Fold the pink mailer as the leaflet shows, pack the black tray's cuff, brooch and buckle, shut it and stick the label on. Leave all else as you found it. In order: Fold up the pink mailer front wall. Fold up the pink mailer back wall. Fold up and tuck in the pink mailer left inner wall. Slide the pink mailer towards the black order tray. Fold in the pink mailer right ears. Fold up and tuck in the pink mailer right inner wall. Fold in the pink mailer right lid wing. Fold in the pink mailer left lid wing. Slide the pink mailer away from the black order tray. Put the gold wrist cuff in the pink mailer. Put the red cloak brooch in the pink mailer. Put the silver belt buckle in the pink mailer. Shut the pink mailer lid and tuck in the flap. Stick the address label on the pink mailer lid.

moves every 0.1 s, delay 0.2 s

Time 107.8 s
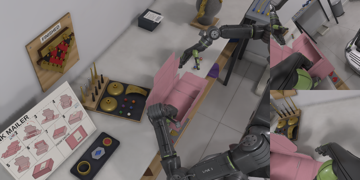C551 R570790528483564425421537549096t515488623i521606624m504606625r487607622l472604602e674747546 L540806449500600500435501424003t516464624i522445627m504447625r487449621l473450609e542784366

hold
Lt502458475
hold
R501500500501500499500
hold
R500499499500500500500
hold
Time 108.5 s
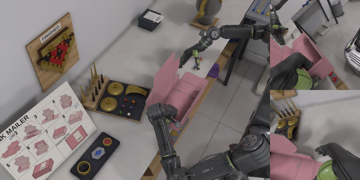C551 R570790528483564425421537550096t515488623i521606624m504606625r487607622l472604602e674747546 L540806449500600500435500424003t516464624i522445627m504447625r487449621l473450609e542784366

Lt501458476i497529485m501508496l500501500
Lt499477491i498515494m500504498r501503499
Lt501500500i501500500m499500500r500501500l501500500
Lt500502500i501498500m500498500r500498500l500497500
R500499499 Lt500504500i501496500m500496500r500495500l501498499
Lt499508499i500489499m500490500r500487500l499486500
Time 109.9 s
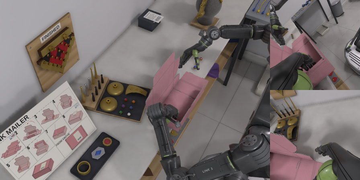C551 R569790529483564425421537550096t515488623i521606624m504606625r487607622l472604602e674747546 L540806449500600500435500424068t515495624i521411625m504412625r488412622l472412610e542784366

hold
R500499499 L500499500500498502500
L500500501499495504500
L501501502499493505500
R500498499 L501501503500493505500
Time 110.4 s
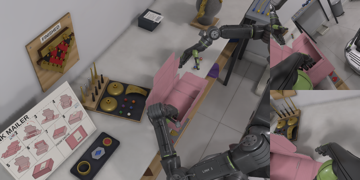C551 R569790529483564425421537550096t515488623i521606624m504606625r487607622l472604602e674747546 L540806449499600500436499423069t515495624i521412625m504411625r487411622l473411609e542784366

L501501503499493505500
L501501503499492506500
R500499499 L501503502500494505500
L501508500
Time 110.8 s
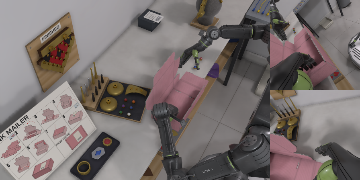C551 R569790529483564425421537550096t515488623i521606624m504606625r487607622l472604602e674747546 L540807450492600498445494417069t515495624i521412625m504411625r487411622l473411609e542784365

L500512499
L500513499500500500500
L500511498
hold
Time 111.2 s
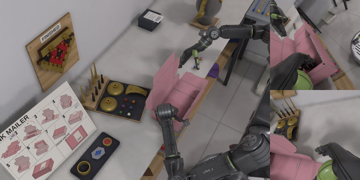C551 R569790529483564425421537550096t515488623i521606624m504606625r487607622l472604602e673747546 L540810451488599498449492414068t515495624i521412625m504411625r487411622l473411609e543786365

Li500498501
Li500497501
L499510497
Li500496501
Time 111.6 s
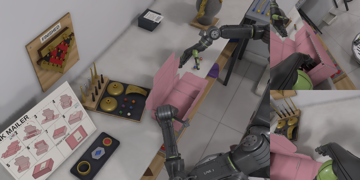C551 R569790528483564425421537550096t515488623i521606624m504606625r487607622l472604602e673747546 L541810451489599500449494414068t515495624i521414624m504411625r487411622l473411609e544786364

hold
R498499500 Li500495501
hold
hold
Li500494500
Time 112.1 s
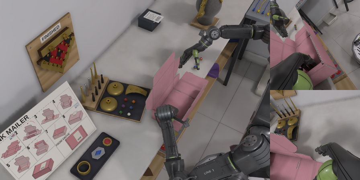C551 R569790528483564425421537550096t515488623i521606624m504606625r487607622l472604602e673747546 L541810451489599500449495414068t515495624i521414625m504411625r487411622l473411609e544786364

hold
R498501498
R495505487500499500500 Li501493500
R493509476499498500500
R493510472499497499500
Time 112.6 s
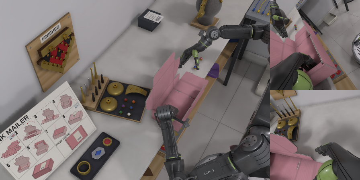C551 R569790528483564425421537550096t515488623i521606624m504606625r487607622l472604602e673747546 L541810451489599500449495414068t515495624i521413626m504411625r487411622l473411609e544786364

R496509473499496500500
R506505475500494501500 Li500493500
R516502476500493501500 Li500492500
R521500477500492501500
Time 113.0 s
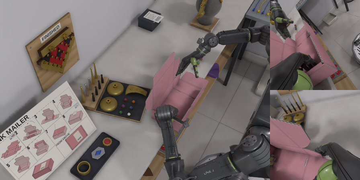C551 R567794516487563424419537545096t515488623i521606624m504607625r487607622l472604602e670749546 L540810451489599500449495414068t515495624i521413626m504411625r487411622l473411609e544786364

R521501477500492502500 Li500492499
R516505482504495507500
R510509488508499513500i500497501 Li500492499
R506511492511501518500
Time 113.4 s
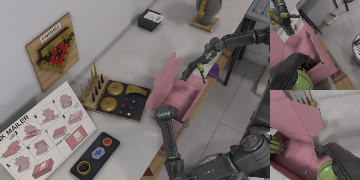C551 R576795506493564424413534536096t515488623i521607624m504607625r487607622l472604602e675749546 L540810451489599500449495414068t515495624i521412626m504411625r487411622l473411609e544786364

R502511495512503519500 Li500492500
R492508502507507512500
R482504507502511505500e491505501
R476502500500511501500 Li501491499
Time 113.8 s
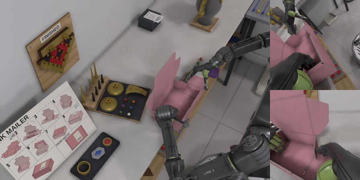C551 R577800504474571435410505542096t515488623i521605624m504607625r487607622l472604602e684750544 L541810451489599500449495414068t515495624i521412625m504411625r487411622l473411609e544786364

R475501489500509500500
R476501480500507500500
R477499476500504500500
R478499472t506504502
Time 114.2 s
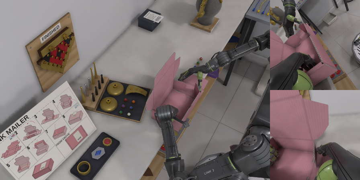C551 R568801502463571440417503555096t512485622i520605624m504607625r487607622l472604602e678754544 L540810451489599500449494414068t515495624i521412625m504411625r487411622l473411609e544786364

R479500469t511506503i502502499
R485501477t516510505i503502499 Li502485500
R491501487t522515508 Li502485500
R494502493t526518509i502503499 Lt501496501i502487500
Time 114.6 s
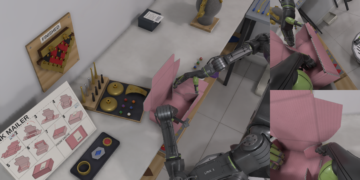C551 R561800493463571440417503555096t498477616i520603625m504607625r487607622l472604602e668761544 L540810451489599500450494414069t514497624i520415625m504411625r487411622l473411609e544786364

Rt529520510i501502499 Li502488499
Rt527518509i500497502m500496500r500496500l500498501 Lt502495501
R498502497500506501500t519512508i499496502m500495500r500495500l500497502 Lt502494501
R503501501500507501500t516511507m500495500 Lt502493501i501495500m500501500r500505500l500503500
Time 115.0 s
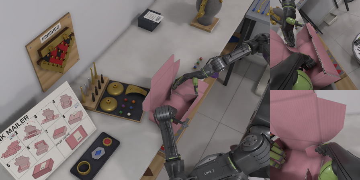C551 R561800493464571440416504554096t499478616i522604624m504606625r487607622l472604602e666761544 L539810451489599501450495414071t514498624i521412626m504411625r487411622l473411609e544786363

R507501504500507501500t515515508i499496501m500500501r500494500l500495503 Lt501490501i500501500m500502500
R508501506500507500500t513517508i500496501m500500501 Li500502500
R504501506500506500500t511517506i500496500 Ll499499499
R499500506t508515505i500497500 Ll499497498
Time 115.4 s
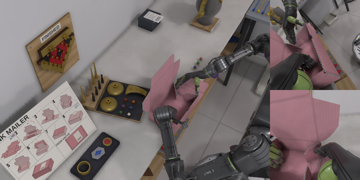C551 R564801494461571441418503558096t505483620i521598626m504602626r487600622l472600605e670761544 L539810451490599501450495414068t514495624i521412626m504412625r488415622l474416611e544786363

R496500506t508515505i500497500m500498500 Lt502495500l499497498
R494500505t507516505 Lt501497500i501502500l499497498
R491500498t507517505i500498501 Lt501499500i502501500m500499500l499497498
R487500489t507517505i500497501m500499500e483507500 Lt501500501l499497498
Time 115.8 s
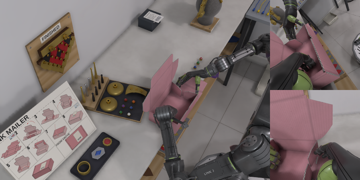C551 R564800497459571442420503560095t508488622i521594627m504601626r488598622l472598606e672761544 L539810451489599500450495414065t514492624i519411625m504413625r488416622l474417611e544786363

R485501484t509519506m500499500 Lt501499501i502500501l499496498
R484503481t512521507i500497500 Lt501498501l499496498
R487504480t516518508i500501500r500501500l500501499 Li502499501l499496498
R490505481t517512508i500509498m500503499r500505500l500504498 Lt501496500
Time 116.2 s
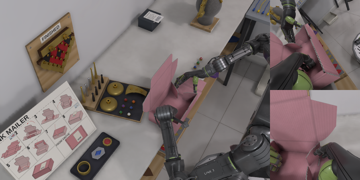C551 R561799495460571442420503559096t496485618i520592628m504600626r488598622l472598606e668761544 L540810451489599500450495414070t514498624i519412625m504412625r488416622l474418611e544786363

R492506482t519506508i501514497m500506499r500508500l500506497 Ll499497498
R492506483t522506508i501514496m500506499r500508500l500505497 Lt501495501l499497498
R493506484t528510511i501512497l500503498 Ll499497498
R493506483t535514514i500506498m500503500 Lt501498501l499496498
